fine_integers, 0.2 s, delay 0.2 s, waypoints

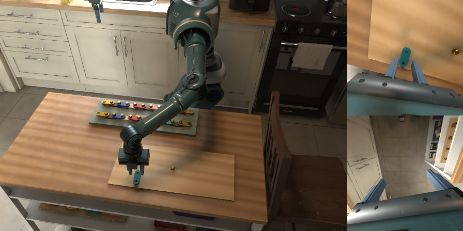R 525 -185 269, 0 0 -100, 0 100 0, 110. L 307 712 54, 0 0 -100, -100 9 0, 35. Base. Camera 192 1400 1043, -3 -71 -71, -100 5 0
52493,-18484,26910,-4,31415,3,11000,30737,71182,5418,21120,-23229,39,3500,0,0,0

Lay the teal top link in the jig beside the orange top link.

52505,-18477,26894,-6,31417,0,11000,30737,71182,4418,21163,-23211,-37,3500,71,8,-2
